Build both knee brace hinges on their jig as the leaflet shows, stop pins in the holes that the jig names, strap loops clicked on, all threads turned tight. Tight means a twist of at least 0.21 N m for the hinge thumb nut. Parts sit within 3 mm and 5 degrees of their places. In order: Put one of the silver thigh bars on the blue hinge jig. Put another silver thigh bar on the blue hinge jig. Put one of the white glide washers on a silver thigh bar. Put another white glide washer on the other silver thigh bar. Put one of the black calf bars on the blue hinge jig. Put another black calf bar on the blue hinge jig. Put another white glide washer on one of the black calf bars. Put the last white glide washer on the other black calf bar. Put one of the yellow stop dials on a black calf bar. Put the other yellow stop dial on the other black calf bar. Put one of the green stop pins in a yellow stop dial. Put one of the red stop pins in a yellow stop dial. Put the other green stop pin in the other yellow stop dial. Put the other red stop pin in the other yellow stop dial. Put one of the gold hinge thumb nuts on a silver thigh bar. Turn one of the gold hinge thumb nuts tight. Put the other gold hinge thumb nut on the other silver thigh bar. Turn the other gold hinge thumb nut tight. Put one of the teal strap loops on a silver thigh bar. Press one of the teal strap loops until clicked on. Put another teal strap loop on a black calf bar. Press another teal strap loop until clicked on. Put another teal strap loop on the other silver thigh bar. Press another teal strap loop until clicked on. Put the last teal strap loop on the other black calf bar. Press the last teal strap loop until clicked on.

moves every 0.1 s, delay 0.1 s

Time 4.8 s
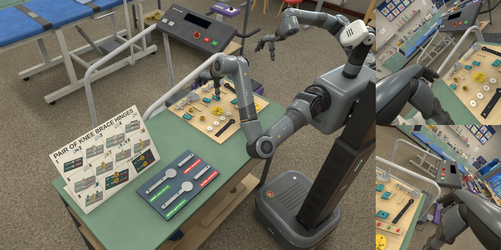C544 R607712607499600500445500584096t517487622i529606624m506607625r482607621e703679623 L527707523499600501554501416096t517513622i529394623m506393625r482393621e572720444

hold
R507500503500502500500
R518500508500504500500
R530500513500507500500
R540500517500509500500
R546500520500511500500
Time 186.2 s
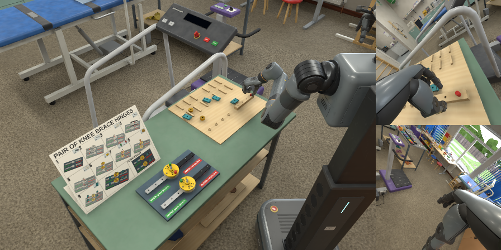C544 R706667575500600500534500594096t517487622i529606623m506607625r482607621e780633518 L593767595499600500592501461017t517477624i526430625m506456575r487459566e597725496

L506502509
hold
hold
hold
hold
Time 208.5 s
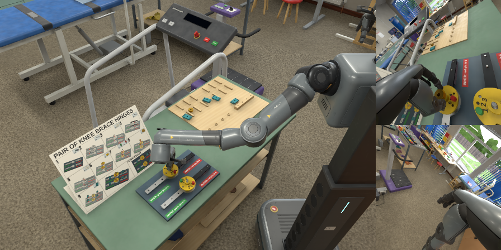C544 R706667575500600500534500594096t517487622i529606623m506607625r482607621e780634519 L481763459499600500490500400011t516473623i525436624m506455563r486458557e558689435

hold
hold
hold
hold
L498501501500499500500t501488497i499510497
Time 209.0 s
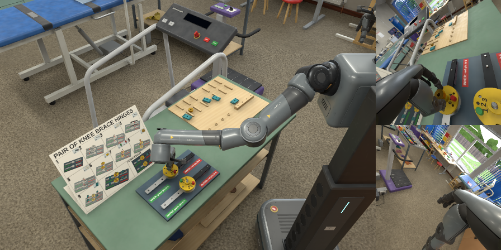C544 R706667575500600500534500594096t517487622i529606623m506607625r482607621e780634518 L481763459499600500490500400011t516473623i525436624m506455563r486458557e558689435

L498500501500498500500t501497499i500503499
L498499501500497500500t500501500i500499500
L498498501501496500500t500501500i500499500
L499498501501493500500t500501500i500498500
L499498500500487500500t500501500i500498500
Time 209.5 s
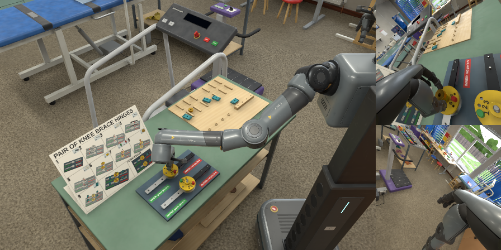C544 R706666575500600500534500594096t517487622i529606623m506607625r482607621e780634518 L480763460500600501496501400014t516476623i525434624m506455563r486458557e560690434

L500499498499471500500t500502500i500497500
L500500498500455500500
L502499498501450501500m500500501r500500501e548523477
L502499498500450501500i500499500m500501505r500501505e547534493
L501500499500450501500i500499500m500500506r500501505
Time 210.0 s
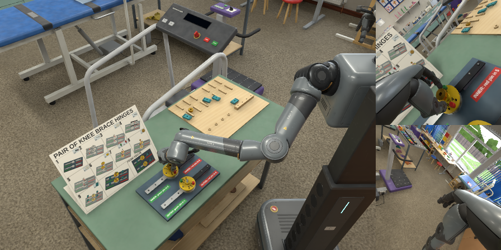C544 R706666575500600500534500594096t517487622i529606623m506607625r482607621e780633519 L480763458500600500561500421018t516478623i526431624m506455564r487458558e576695422

L500500500500450501500m500500505r500501505e532533514
L500500500500449501500m500500503
L501501500500446501500i500499500m500501504r500501503
L501501500500443501500m500501504r500501503
L502501500499442500500
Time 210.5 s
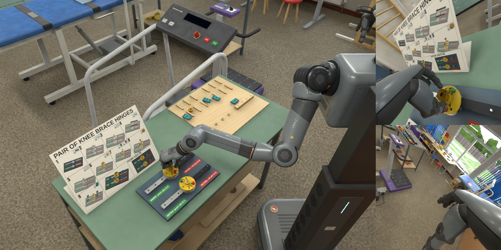C544 R706666575500600500534500594096t517487622i529606623m506607625r482607621e780634519 L481762458500600502600500507018t516478623i526430624m506456572r487460564e592714432

L502502500499441499500t501501500m500500502
L502502501499441500500r500500501
L502501501499441500500
L502500501499441499500
L502500502499447498500
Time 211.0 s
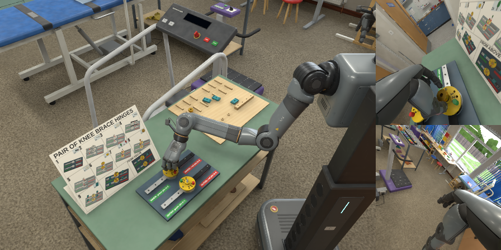C544 R706666575500600500534500594096t517487622i529606623m506607625r482607621e780634518 L482763458498600502537499593019t517479623i526429624m506457575r487460567e583723461

L502500503499469499500
L502500501499490499500
hold
hold
hold
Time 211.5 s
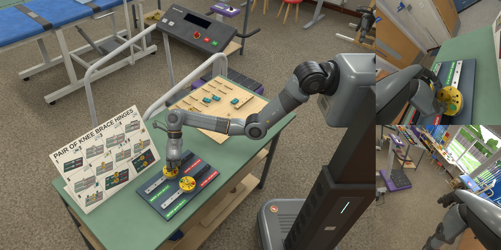C544 R706666575500600500534500594096t517487622i529606623m506607625r482607621e780634518 L482763458499600501499499600019t517479623i526429624m506457575r487460567e573719473

hold
L499501501
hold
hold
Li500499500
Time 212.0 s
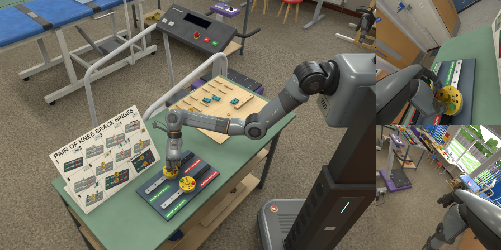C544 R706667575500600500534500594096t517487622i529606623m506607625r482607621e780634518 L482763458499600501500499600019t517479623i526429624m506457575r487460567e572719473

L500499500500502500500t500496500i500503500
L500500500500504500500
L500501500500504500500t500496500i500503500
L500501499500505500500t500501500i500503500
L500500499500508500500i500503500e505502491
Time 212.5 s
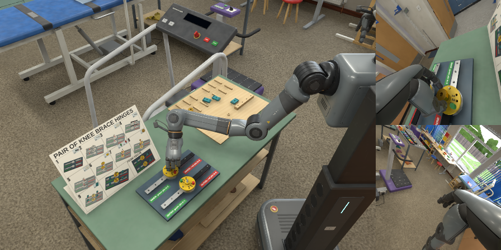C544 R706667575500600500534500594096t517487622i529606623m506607625r482607621e780634518 L482763458499600501505499600015t517476623i525432625m506457575r487460567e573719472

L500501499500513500500i500504500
L499502499500530500500t500496500i500502500
L498502499500548499500t500490498i499507498m500500498r500500498
L499500499500556500500t500489498i499508498m500500497r500500497e535506452
L499500499500558500500t500489498i499510497m500500497r500500497
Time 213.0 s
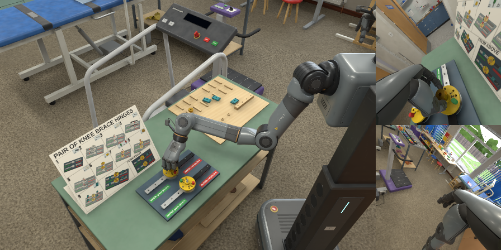C544 R706667575500600500534500594096t517487622i529606623m506607625r482607621e780633518 L481764458500600500558500581012t517475623i525435624m506456573r487460566e583723461

L498500500501559500500t501488497i499511496m500500497r500500497
L498500500501558500500t502486497i499513496m500500497r500500497
L498500500501557500500t503485496i499514495m500500497r500500497e502471447
L498500501501556500500m500500497r500500497
L498500501501552500500t503482496i499516495m500500497r500500497
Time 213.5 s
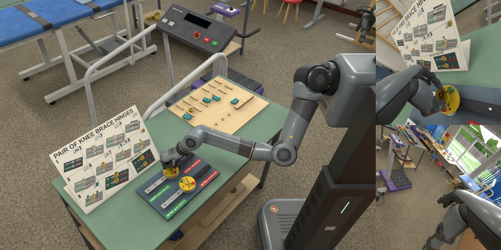C544 R706667575500600500534500594096t517487622i529606623m506607625r482607621e780634518 L481764458500600499599500486011t516474623i525436624m506456569r487460561e592715433

L499501501501549500500m500500497e473462474
L499501501501549499500
L498501501501549499500t503483495m500499498r500499499e462478505
L498501502501549499500
L499501503500551499500
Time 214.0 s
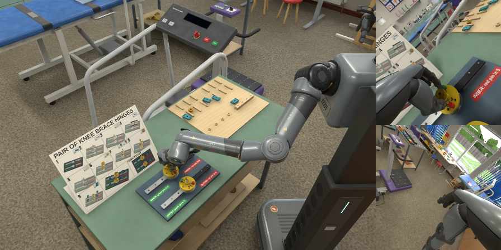C544 R706667575500600500534500594096t517487622i529606623m506607625r482607621e780634518 L480764459499600499547500412011t516473623i525436624m506456565r487459558e577697422

L499501503500550499500t504483495m500499499r500499499
L499500502501533499500
L499500502
hold
hold
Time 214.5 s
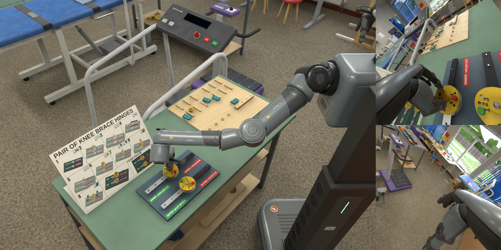C544 R706667575500600500534500594096t517487622i529606623m506607625r482607621e780634518 L480764460499600500490500400012t517473623i525436624m506455564r487458557e559691436

Lt502486497i499513496r500499500
L500499500500499500500t501495499i499505499
L500498500501497500500t500501500i500499500r500501500
L500497500501496500500t500501500i500499500r500501500
L500497500500493500500t500502500i500498500
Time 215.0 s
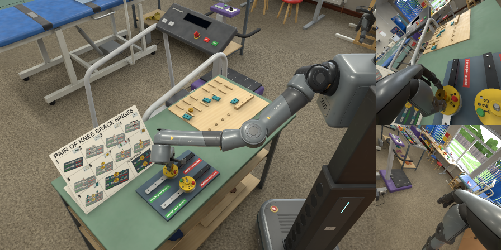C544 R706667575500600500534500594096t517487622i529606623m506607625r482607621e780634518 L480764460500600501494501400014t516475623i525434625m506455564r487458557e559691435

L500497500500486500500t501502500i500498500
L500499499500468500500t501503500i500497500
L500500498500452500500e547520471
L502500497500447500500e552530483
L501499498500448501500i500499500m500501505r500501504e546531495
